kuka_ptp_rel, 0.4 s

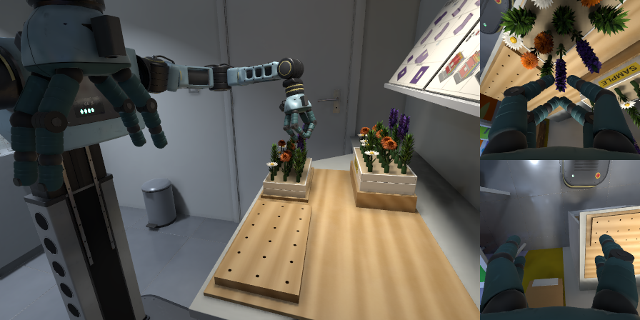R joints 138 55 -124 107 -64 90 134, 440 -251 346, 0 0 -100, 0 100 0, 112, tips 19 -66 131, 19 66 131, -19 66 131, -19 -66 131. L joints 71 73 -68 91 91 -78 -113, 527 389 216, 23 -19 -96, 64 77 0, 17, tips 19 17 131, 19 -15 130, -19 -6 128, -19 5 128. Torso joints 728. Base. Camera 685 -422 413, -41 85 -32, 91 42 -6

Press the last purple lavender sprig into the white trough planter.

R: PTP_REL {A1 0.07, A2 0.16, A3 -0.02, A4 0.23, A5 -0.06, A6 -0.02, A7 0.09}
L: PTP_REL {A1 -0.01, A2 0.10, A3 -0.30, A4 0.25, A5 -0.02, A6 0.35, A7 0.15}
L: GRIP(4.0)
L: SET_thumb({thumb_x -0.5, thumb_y 13.4, thumb_z 4.5})
L: SET_index({index_x 0.0, index_y -20.2, index_z 9.1})
L: SET_middle({middle_x 0.0, middle_y -12.1, middle_z 5.2})
L: SET_ring({ring_x 0.0, ring_y 11.2, ring_z 5.2})
